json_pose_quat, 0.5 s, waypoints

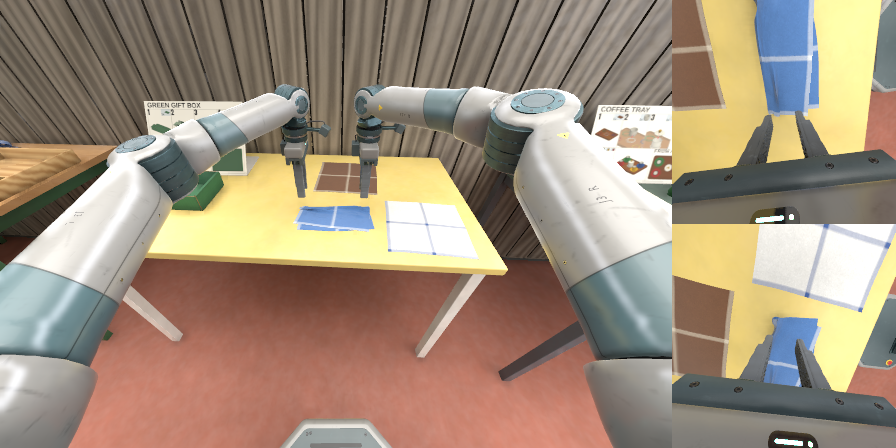R 762 -92 103, 0 -1 -100, -100 2 0, 40. L 766 109 103, 1 0 -100, -100 2 -1, 40. Base. Head 0 41. Camera 141 0 507, 75 0 -67, 0 -100 0
{"right": {"position": [0.762, -0.092, 0.103], "rotation": [0.002, 0.699, -0.715, 0.002], "gripper": 0.040}, "left": {"position": [0.766, 0.109, 0.103], "rotation": [0.001, -0.699, 0.715, -0.003], "gripper": 0.040}, "base": [0.000, 0.000, 0.000], "head": [-0.002, 0.722]}

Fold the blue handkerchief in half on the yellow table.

{"right": {"position": [0.761, -0.092, 0.103], "rotation": [0.000, 0.700, -0.714, 0.000]}, "left": {"position": [0.753, 0.121, 0.092], "rotation": [-0.002, -0.699, 0.715, -0.001], "gripper": 0.025}, "head": [-0.005, 0.722]}
